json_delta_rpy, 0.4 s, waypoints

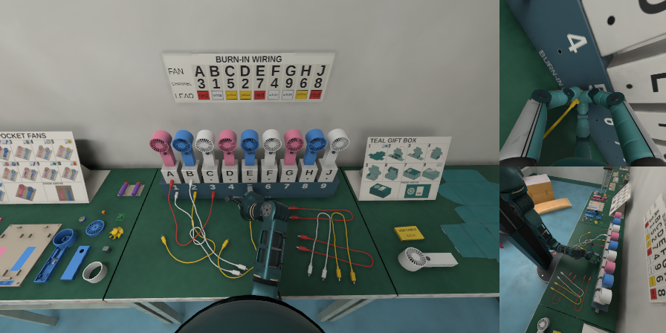R 607 0 62, 88 8 -46, 33 -81 48, 1, tips 0 -12 149, 1 0 145, -11 7 150. Base. Head 0 46. Camera 105 0 726, 70 0 -71, 0 -100 0

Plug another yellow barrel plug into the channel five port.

{"arm": {"position": {"x": -3.5, "y": -0.2, "z": -2.1}, "rotation": {"roll": 0.0, "pitch": -0.3, "yaw": 0.1}, "grip": 0.14, "thumb": {"thumb_x": 0.0, "thumb_y": 23.1, "thumb_z": -15.1}, "index": {"index_x": -19.5, "index_y": -11.7, "index_z": -18.8}, "middle": {"middle_x": 32.0, "middle_y": -18.0, "middle_z": -27.1}}, "base": {"forward": 0.1, "left": 0.0, "turn_left": 0.0}}
